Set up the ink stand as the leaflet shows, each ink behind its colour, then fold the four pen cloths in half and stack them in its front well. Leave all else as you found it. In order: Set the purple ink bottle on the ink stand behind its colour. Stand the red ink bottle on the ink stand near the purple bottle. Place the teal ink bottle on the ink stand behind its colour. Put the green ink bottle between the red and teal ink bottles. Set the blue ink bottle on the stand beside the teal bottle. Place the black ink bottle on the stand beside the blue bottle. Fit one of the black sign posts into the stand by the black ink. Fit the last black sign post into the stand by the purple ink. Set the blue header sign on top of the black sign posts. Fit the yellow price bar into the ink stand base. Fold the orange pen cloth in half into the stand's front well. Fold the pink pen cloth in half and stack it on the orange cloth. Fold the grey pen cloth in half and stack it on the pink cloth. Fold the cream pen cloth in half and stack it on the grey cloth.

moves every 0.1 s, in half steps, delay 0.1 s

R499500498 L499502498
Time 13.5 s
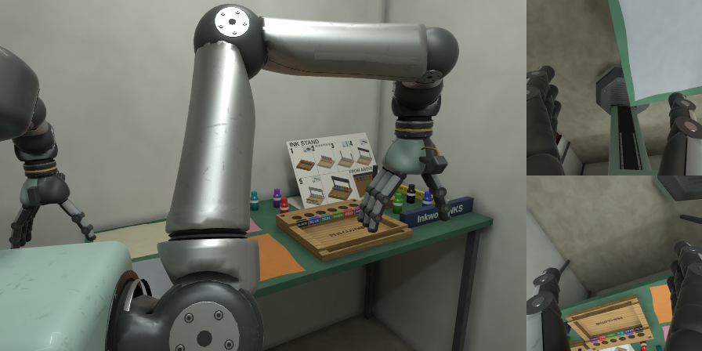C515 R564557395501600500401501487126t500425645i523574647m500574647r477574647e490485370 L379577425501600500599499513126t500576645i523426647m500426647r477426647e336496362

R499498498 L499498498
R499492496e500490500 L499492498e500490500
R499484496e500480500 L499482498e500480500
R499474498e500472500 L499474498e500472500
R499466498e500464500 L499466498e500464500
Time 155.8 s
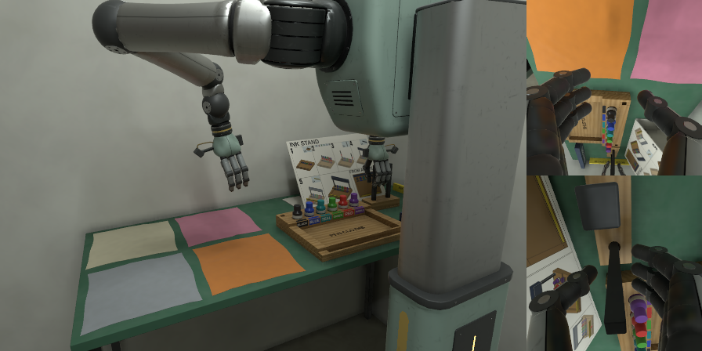C515 R604591568500600500536500407040t500471645i523528647m500528647r477528647e659479538 L474567495516598507457500590054t500537645i523465647m500465646r477465646e429468431

hold
Rt500504500i500496500m500496500r500496500
Rt500505500i500495500m500495500r500495500
Rt500505500i500495500m500495500r500495500
Rt500505500i500495500m500495500r500495500
Rt500505500i500495500m500495500r500495500
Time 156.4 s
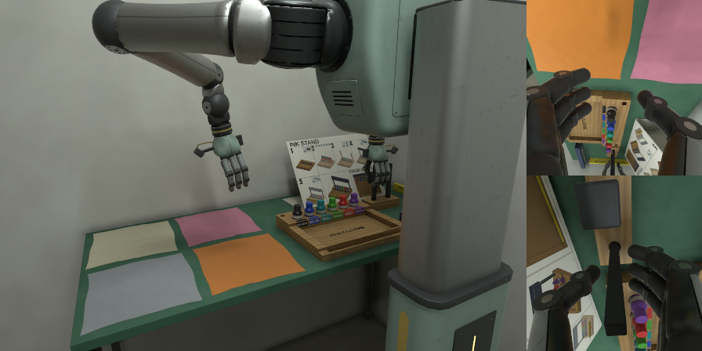C515 R604592568500600500536500407031t500475645i523524647m500523647r477524647e659479538 L474567495516598507457500590054t500537645i523465647m500465646r477465646e429468431

Rt500505500i500495500m500495500r500495500
Rt500505500i500495500m500495500r500495500
Rt500505500i500495500m500495500r500495500
Rt500505500i500495500m500495500r500495500
Rt500505500i500495500m500495500r500495500
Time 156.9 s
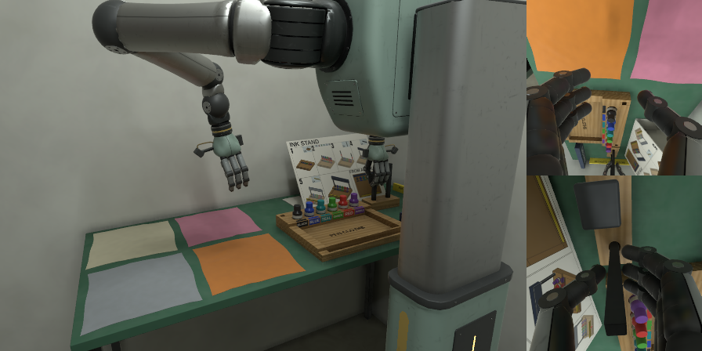C515 R604592568500600500536500407018t500481645i523517647m500516647r477517647e659479538 L474567495516598507457500590054t500537645i523465647m500465646r477465646e429468431

Rt500505500i500495500m500495500r500495500
Rt500505500i500495500m500495500r500495500
Rt500500499i500495500m500499500r500495500
Rt500499500i500495500m500500499r500495500
Ri500495500r500494500
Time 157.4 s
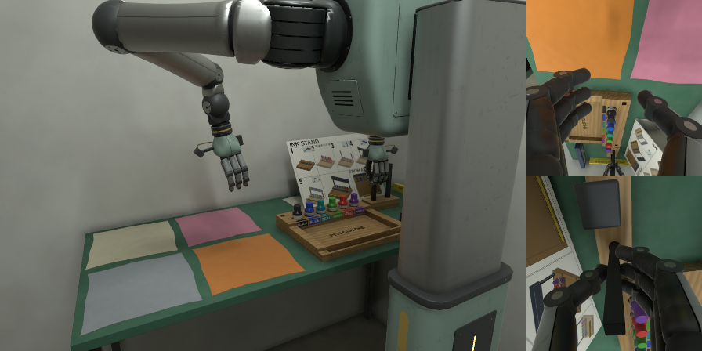C515 R604591568500600500536500407012t500485645i523510647m500514648r477510647e659479538 L474567495516598507457500590054t500537645i523465647m500465646r477465646e429468431

Rt500501500i500497500m500498499r500497500
Rt500513494i500495497m500492497r500495497
Rt500524488i500490494m500485495r500490494
Rt500531481i500486492m500481492r500486492
Rt500527484m500479491
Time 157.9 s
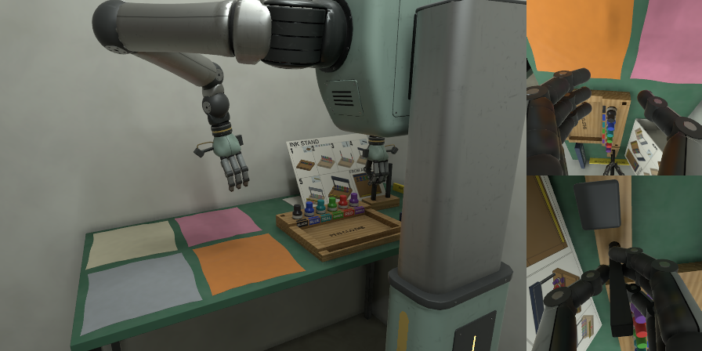C515 R604592568500600500536500407008t500489643i523501643m500515647r477501643e659479538 L474567495516598507457500590054t500537645i523465647m500465646r477465646e429468431

Rt500523486i500493497m500474489
Rt500517490m500468486r500497499
Rt500516491
Rm500467485
hold
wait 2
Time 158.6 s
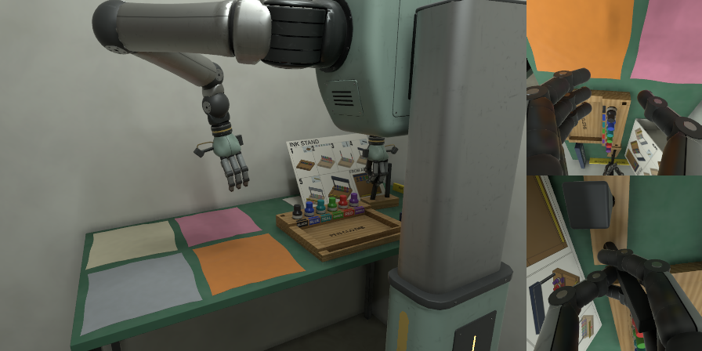C515 R604592568500600500536500407007t500496641i523492639m500520649r477492639e659479538 L474567495516598507457500590054t500537645i523465647m500465646r477465646e429468431

Rt500516491i500499500m500466484
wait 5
Rt500516492m500465483r500499500
hold
hold
Rt500511495i500502502m500471488r500502502
Rt500507497i500504502m500473489r500504502
Rt500504499i500505503m500474490r500505503
Rt500503499i500505502m500475490r500505502
Rt500502500i500504502m500477491r500504502
hold
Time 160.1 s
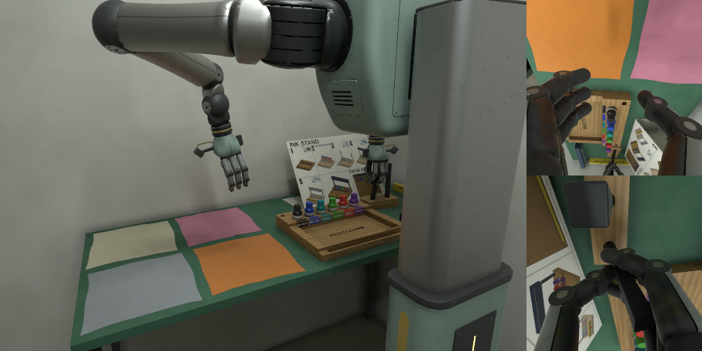C515 R604591568499600500536500407008t500493643i523495642m500518649r477495642e659479538 L474567495516598507457500590054t500537645i523465647m500465646r477465646e429468431

Rm500477490
Ri500502501r500502501
hold
Rm500479491
Rm500480492
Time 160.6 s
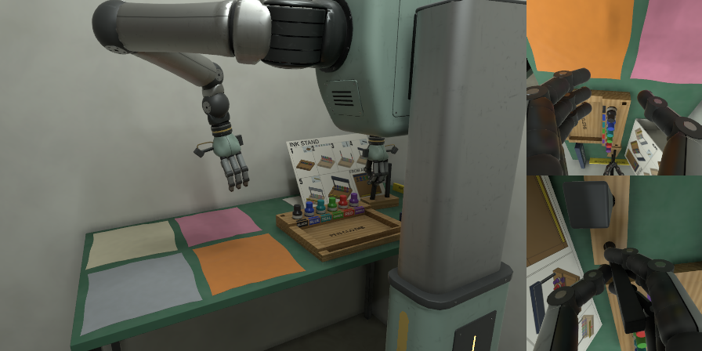C515 R604591568499600500536500407008t500489645i523499643m500515648r477499643e659479538 L474567495516598507457500590054t500537645i523465647m500465646r477465646e429468431

R500502500
R500500500497500499500
R499500503495500498500
R499498504492500496500
R499498504492500496500
R498496505492500496500
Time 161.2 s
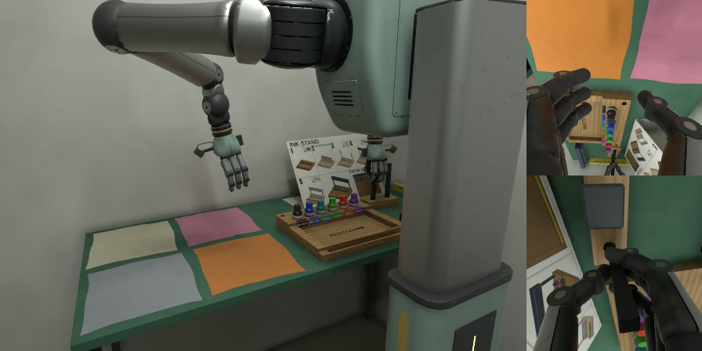C515 R604591569501600496536495407009t500489645i523499643m500515648r477499643e656479540 L474567495516598507457500590054t500537645i523465647m500465646r477465646e429468431

R498496505492500496500
R498496505490502497500
R497494503490500497500
R499490503492500496500
R499484503
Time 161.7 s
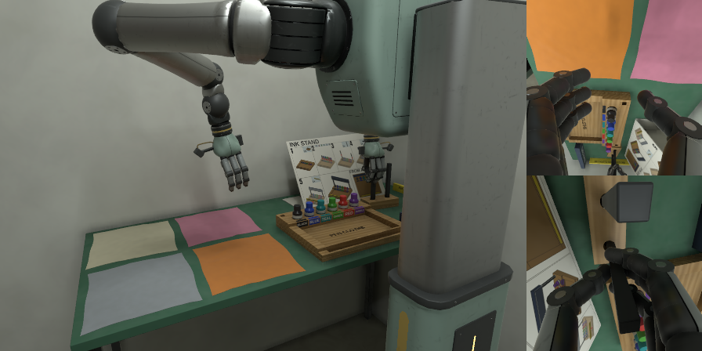C515 R603589570504599488535487407009t500489645i523499643m500515648r477499643e651478542 L474567495516598507457500590054t500537645i523465647m500465646r477465646e429468431

R501480502
R502476499
R501476497
R501476497
R499476498
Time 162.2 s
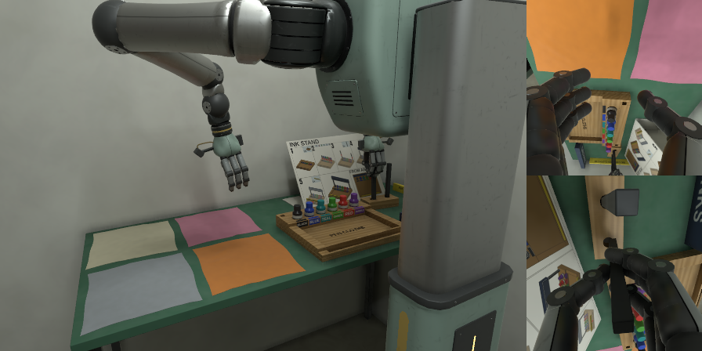C515 R603583570505599487535486407009t500488645i523499643m500515648r477499643e651476542 L474567495516598507457500590054t500537645i523465647m500465646r477465646e429468431

R499476498
R499478498
R502480499
R502482499
R499488498
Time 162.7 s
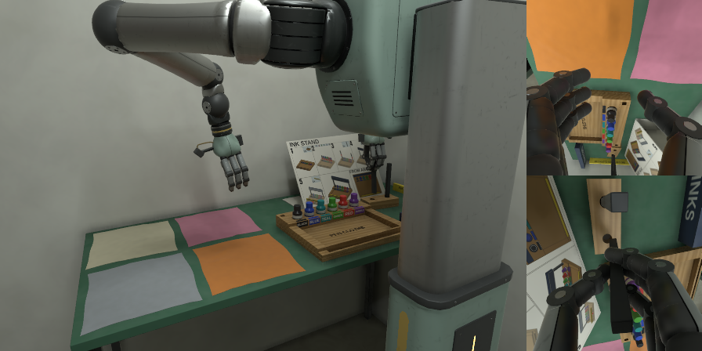C515 R603577571505599487535486407009t500488645i523499643m500514648r477499643e652473541 L474567495516598507457500590054t500537645i523465647m500465646r477465646e429468431

R499492498
hold
hold
hold
R492498494
R480494490503498501500
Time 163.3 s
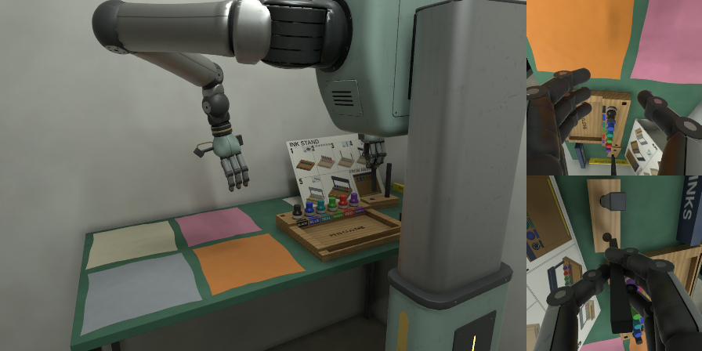C515 R603575571505599486535486407009t500488645i523499643m500514648r477499643e652472541 L474567495516598507457500590054t500537645i523465647m500465646r477465646e429468431

R467490484505496502500
R454486478508496504500
R444482475510494503500e481484507
R439482473510494503500
R434488471508496504500
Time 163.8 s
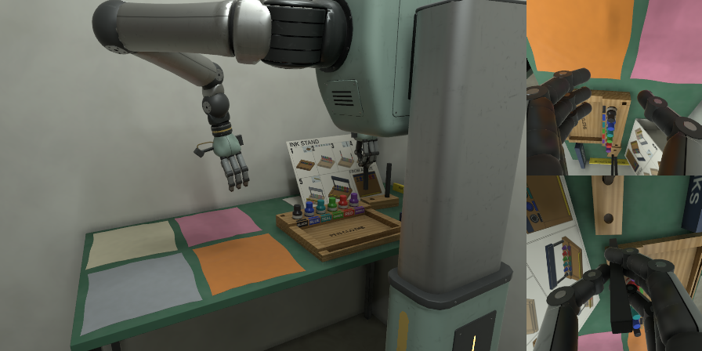C515 R593572567503600492538491408009t500488645i523499643m500514648r477499643e650470542 L474567495516598507457500590054t500537645i523465647m500465646r477465646e429467431

R433494469
R435498468
R435500466500498500500
R437502465
R437502467e446496511
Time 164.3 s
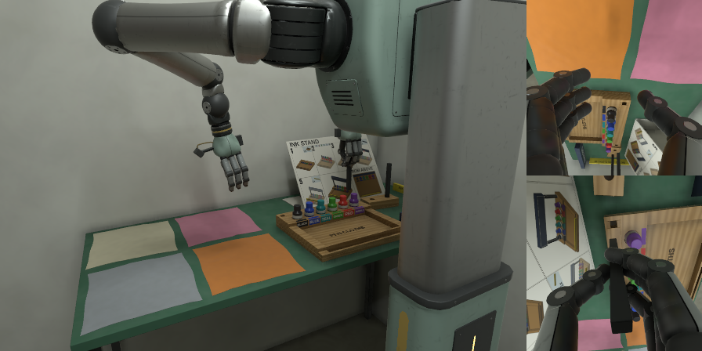C515 R574570558502600496540495409009t500488645i523499643m500514648r477499643e638470546 L474567495516598507457500590054t500537645i523465647m500465646r477465646e429467431

R437502465
R435500468
R435502468
R435502466e432488501
R437502465501498502500e431478497
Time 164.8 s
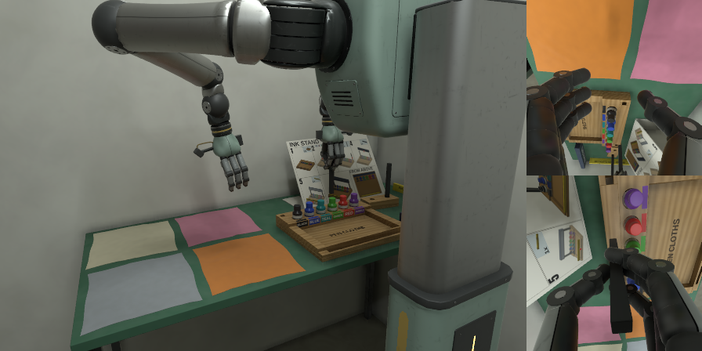C515 R556570550502600496541495409009t500488645i523499643m500514648r477499643e622470548 L474567495516598507457500590054t500537645i523465647m500465646r477465646e429468431

R437502467e432488495
R437502467
R437502467
R437502467
R437502465
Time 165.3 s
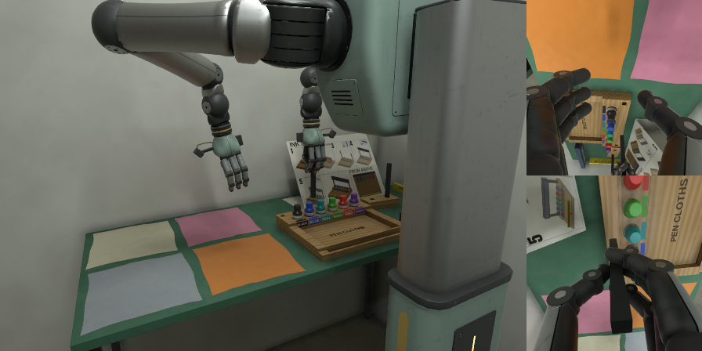C515 R538570541502600496541496409009t500488645i523499643m500514648r477499643e603468547 L474567495516598507457500590054t500537645i523465647m500465646r477465646e429467431

R437502467500498500500
R437504467
R437506467
R442512468
R456522473
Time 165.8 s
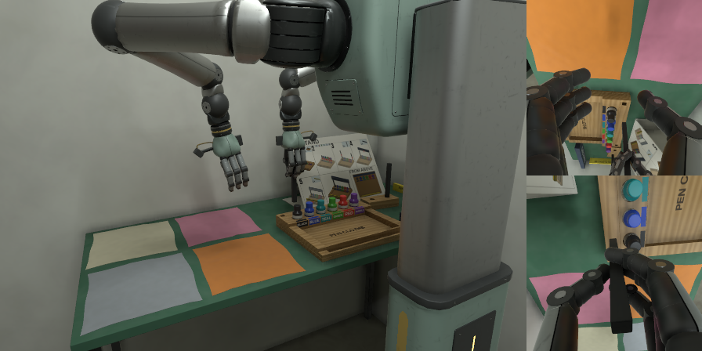C515 R520571532502600496542495409009t500488645i523499643m500514648r477499643e585471541 L474567495516598507457500590054t500537645i523465647m500465646r477465646e429467431

R472530480
R484528485
R490520489
R496510495
hold
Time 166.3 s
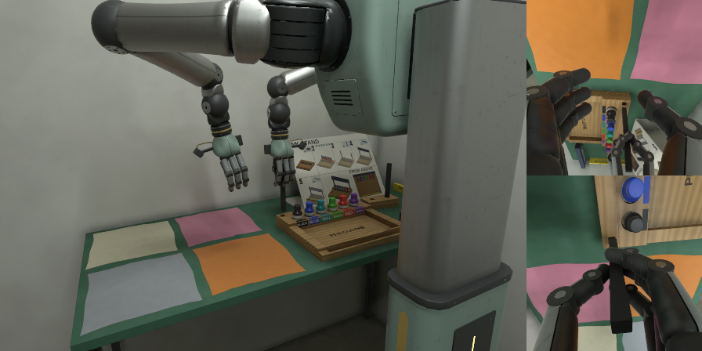C515 R511577527502600496542495409009t500488645i523499643m500514648r477499643e576476537 L474567495516598507457500590054t500537645i523465647m500465646r477465646e429467431

hold
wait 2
R504502501
hold
hold
R504500499
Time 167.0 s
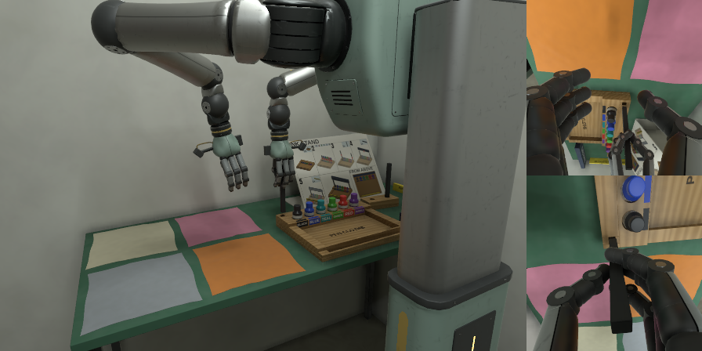C515 R511578527502600496542495409009t500488645i523499643m500514648r477499643e576476537 L474567495516598507457500590054t500537645i523465647m500465646r477465646e429467431

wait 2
R502502499
R500506500
R499510498
R499510498
R500508500
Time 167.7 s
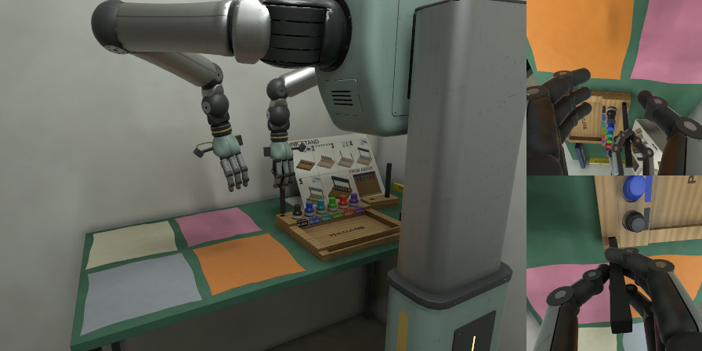C515 R511579527502600496542495409009t500488645i523499643m500514648r477499643e576477537 L474567495516598507457500590054t500537645i523465647m500465646r477465646e429467431

R502508499
R502510499
R502510499
R502510499
R504510499
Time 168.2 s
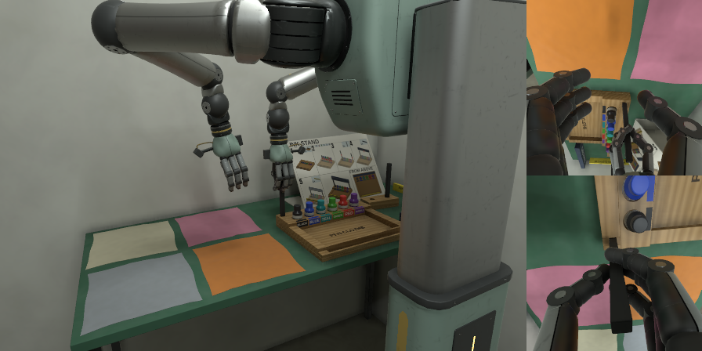C515 R511581527502600496542495409009t500488645i523499643m500514648r477499643e575479537 L474567495516598507457500590054t500537645i523465647m500465646r477465646e429467431

R504510499
R502510499
R502510499
R502510499
R502510499
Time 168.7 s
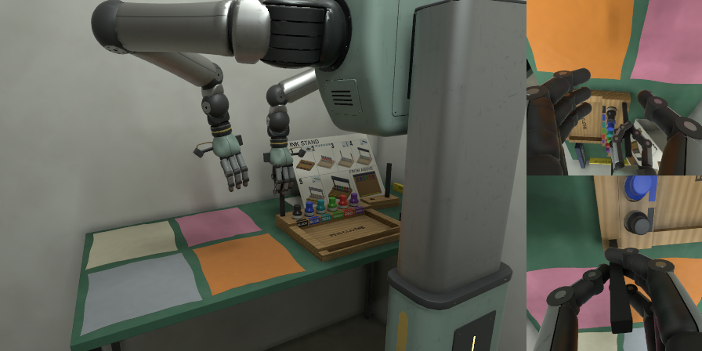C515 R511584527502600496542495409009t500488645i523499643m500514648r477499643e575480536 L474567495516598507457500590054t500537645i523465647m500465646r477465646e429467431

R504508499
R504508499
R504510499
R502510499
R502510499
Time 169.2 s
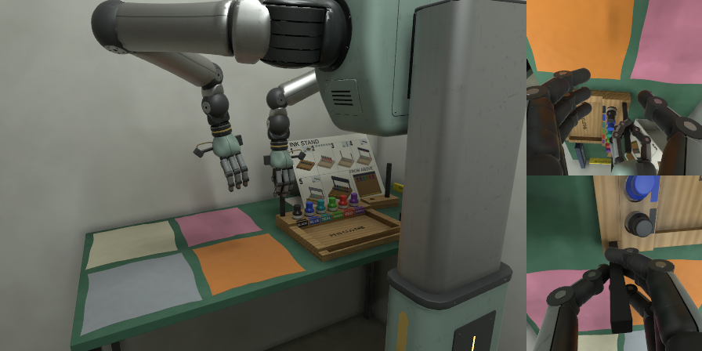C515 R511586527502600496542495409009t500488645i523499643m500514648r477499643e575482536 L474567495516598507457500590054t500537645i523465647m500465646r477465646e429467431

R501510497
R503510497e493500498
R504510499e493496498
R502508499e497502499
R502510499
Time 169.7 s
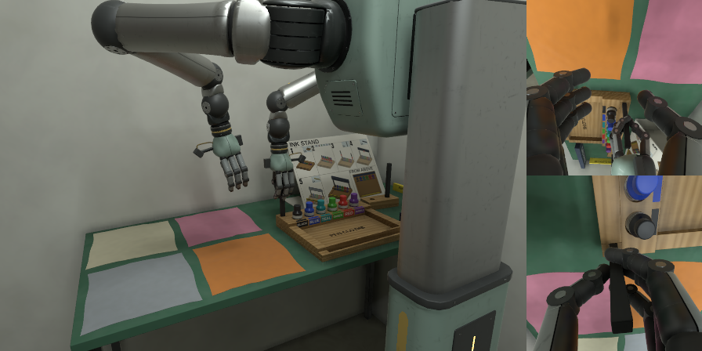C515 R511589527502600496542495409009t500488645i523499643m500514648r477499643e574482536 L474567495516598507457500590054t500537645i523465647m500465646r477465646e429468431

R502510499
R504512499
R502500499
R503498501
Rt500510496m500483493
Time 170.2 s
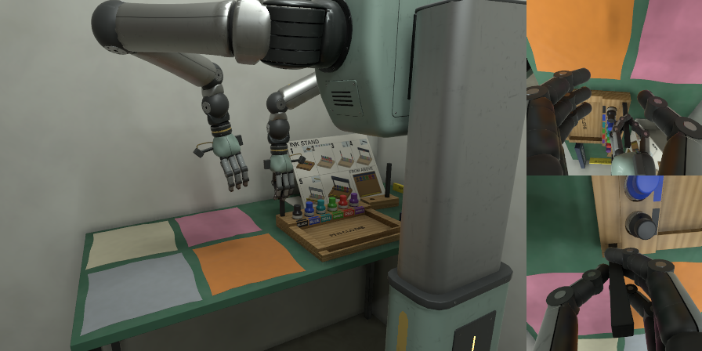C515 R511589527502600496542495409009t500487646i523499643m500514648r477499643e574483536 L474567495516598507457500590054t500537645i523465647m500465646r477465646e429468431

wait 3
Rt500506497m500489495
Rt500502499m500497499
Rt500499500m500501500
Ri500501500r500501500
Rt500499500i500502500m500501500r500502500
Rt500499500
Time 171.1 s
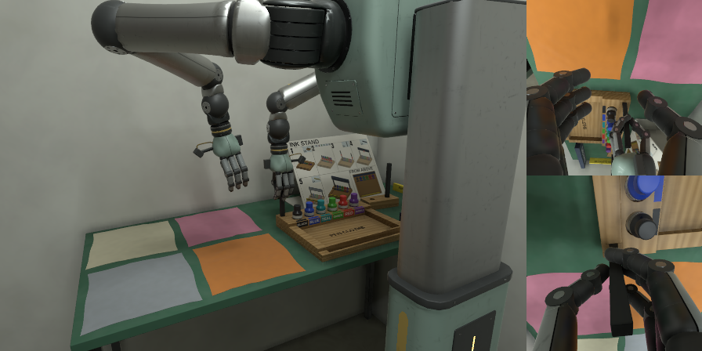C515 R511589527502600496542495409013t500486646i523500643m500516648r477500643e574483536 L474567495516598507457500590054t500537645i523465647m500465646r477465646e429468431

Rt500496499i500505500m500503499r500505500
Rt500493499i500513502m500506499r500513502
Rt500491499i500517503m500508499r500517503
Rt500490500i500519503m500509500r500519503
Rt500489500i500517502m500510500r500517502
Rt500492500i500512501r500513501
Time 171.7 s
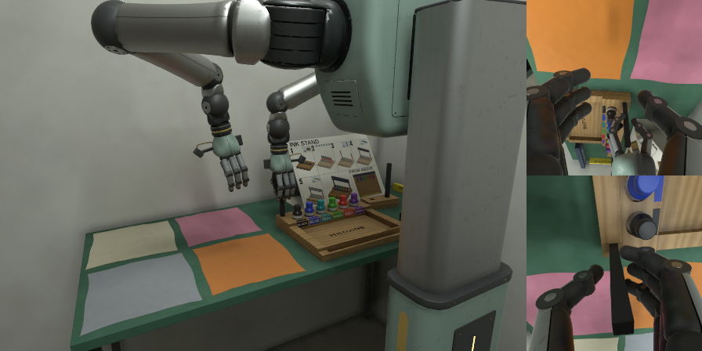C515 R511589527502600496542495409030t500477645i523518646m500524647r477518646e574483536 L474567495516598507457500590054t500537645i523465647m500465646r477465646e429468431

Ri500508500m500503499
hold
Rm500499500
Rm500499500
hold
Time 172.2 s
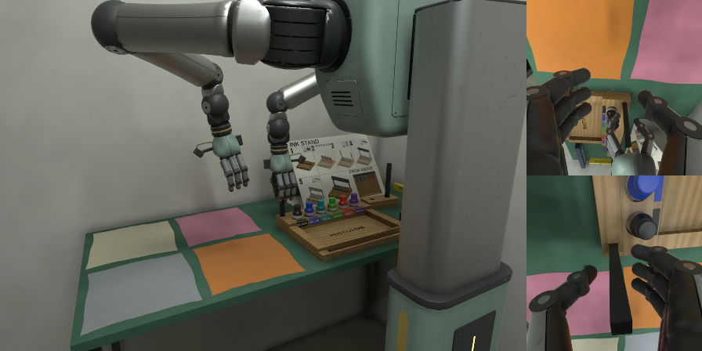C515 R511589527502600496542495409041t500470645i523528646m500529647r477528647e574483536 L474567495516598507457500590054t500537645i523465647m500465646r477465646e429468431

hold
hold
hold
hold
hold
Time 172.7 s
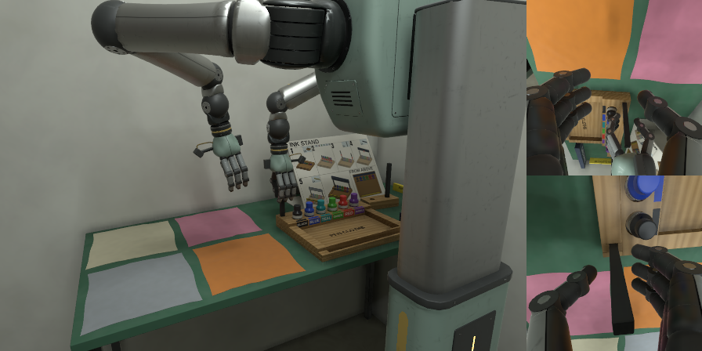C515 R511589527502600496542495409040t500470645i523528646m500528647r477528647e574483536 L474567495516598507457500590054t500537645i523465647m500465646r477465646e429468431

hold
hold
hold
hold
R504498499
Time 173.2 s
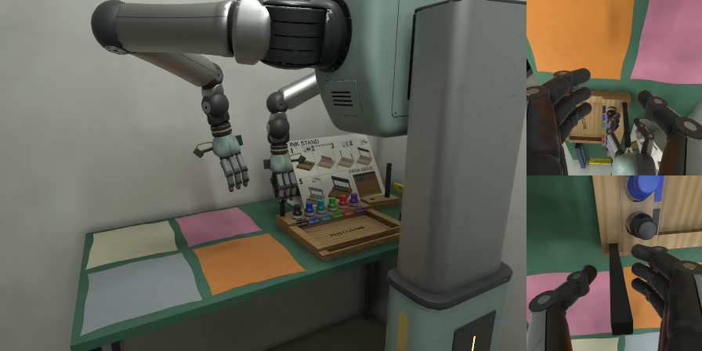C515 R511589527502600496542495409040t500470645i523528646m500528647r477528647e574483536 L474567495516598507457500590054t500537645i523465647m500465646r477465646e429468431

R502492499
R502482499
R502470499
R502460499
R503452501
